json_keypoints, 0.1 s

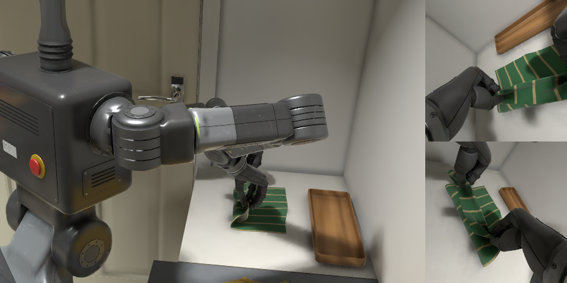R 466 -164 62, 0 0 -100, 93 -37 0, 0, tips 14 38 125, 21 50 125, 4 49 126, -13 47 122, -28 49 109. L 598 -67 63, 0 0 -100, -75 66 0, 0, tips 16 -37 125, 22 -51 126, 4 -49 126, -12 -47 122, -28 -49 109. Base. Camera -547 -852 818, 70 57 -43, 65 -76 5
{"right": {"points": [465.7, -163.5, 182.3, 456.3, -159.9, 62.3, 474.8, -167.3, 62.3], "thumb": [14.0, 38.0, 124.7], "index": [21.2, 49.7, 125.3], "middle": [3.6, 48.7, 126.3], "ring": [-12.7, 46.7, 121.9], "little": [-27.6, 49.3, 109.5]}, "left": {"points": [597.8, -66.6, 182.6, 590.6, -60.0, 62.6, 605.6, -73.2, 62.6], "thumb": [16.3, -37.2, 125.0], "index": [21.9, -50.7, 125.7], "middle": [3.6, -48.7, 125.5], "ring": [-12.4, -46.5, 121.9], "little": [-27.8, -49.2, 109.1]}, "base": [0.0, 0.0, 0.000]}

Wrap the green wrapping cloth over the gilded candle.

{"right": {"points": [465.5, -163.1, 182.2, 456.1, -159.7, 62.2, 474.7, -167.1, 62.2], "thumb": [16.4, 50.9, 120.2], "index": [20.3, 42.2, 122.3], "middle": [4.2, 44.2, 124.1], "ring": [-12.7, 47.1, 121.5], "little": [-27.7, 49.2, 109.5]}, "left": {"points": [597.4, -66.5, 182.6, 590.3, -60.2, 62.6, 605.3, -73.4, 62.6], "thumb": [16.1, -50.7, 120.5], "index": [20.3, -40.9, 121.8], "middle": [4.2, -45.1, 123.4], "little": [-27.7, -49.9, 109.1]}, "base": [-0.2, 0.0, 0.000]}
